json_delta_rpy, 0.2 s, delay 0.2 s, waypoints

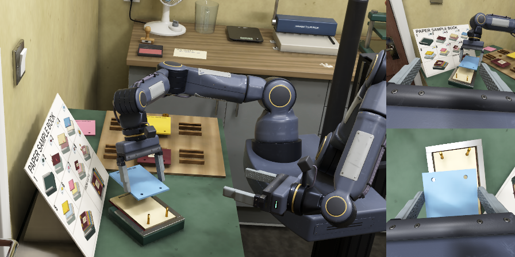R 540 28 102, -13 36 -92, 94 34 0, 99. L 405 326 270, 69 -72 -7, -72 -69 -9, 110. Base. Camera 920 1366 966, -32 -84 -44, -95 31 9

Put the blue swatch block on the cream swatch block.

{"right": {"position": {"x": 14.9, "y": 15.2, "z": -11.4}, "rotation": {"roll": -0.2, "pitch": -0.1, "yaw": 2.3}, "grip": 0.80}, "left": {"position": {"x": -0.5, "y": -0.3, "z": -0.1}, "rotation": {"roll": 0.0, "pitch": -0.1, "yaw": -0.1}}}
